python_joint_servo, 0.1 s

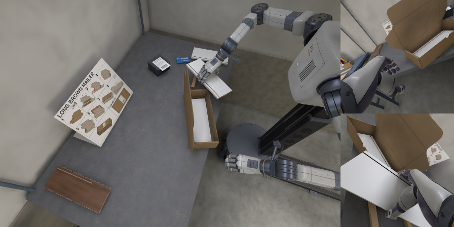R joints 65 49 -84 112 53 -47 26, 521 -104 122, 4 3 -100, 71 70 5, 96, tips 14 -15 121, 21 112 121, 4 110 123, -12 110 120, -28 103 103. L joints -47 35 38 131 61 -45 -2, 353 399 121, 25 -18 -95, -97 -1 -26, 45, tips 15 -17 124, 21 -77 125, 4 -77 125, -13 -78 122, -27 -80 109. Torso joints 750. Base. Camera 610 689 982, 10 -49 -86, -98 -20 0
right.servo_j([1.135, 0.853, -1.464, 1.951, 0.931, -0.823, 0.446])
right.gripper.move(0.096)
right.move_thumb(0.014, -0.015, 0.121)
right.move_index(0.021, 0.112, 0.121)
right.move_middle(0.004, 0.110, 0.123)
right.move_ring(-0.012, 0.110, 0.120)
right.move_little(-0.028, 0.103, 0.103)
left.servo_j([-0.813, 0.613, 0.661, 2.281, 1.072, -0.783, -0.036])
left.gripper.move(0.045)
left.move_thumb(0.015, -0.017, 0.124)
left.move_index(0.021, -0.077, 0.125)
left.move_middle(0.004, -0.077, 0.125)
left.move_ring(-0.013, -0.078, 0.122)
left.move_little(-0.027, -0.080, 0.109)
torso.move(0.750)
base.move(0.000, 0.000, 0.000)

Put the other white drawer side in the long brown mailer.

right.servo_j([1.086, 0.719, -1.420, 1.976, 0.698, -1.001, 0.764])
right.move_thumb(0.012, 0.001, 0.124)
right.move_index(0.021, 0.099, 0.125)
right.move_middle(0.004, 0.102, 0.125)
right.move_ring(-0.011, 0.103, 0.122)
left.servo_j([-0.814, 0.613, 0.662, 2.281, 1.075, -0.782, -0.039])
left.move_middle(0.004, -0.076, 0.125)
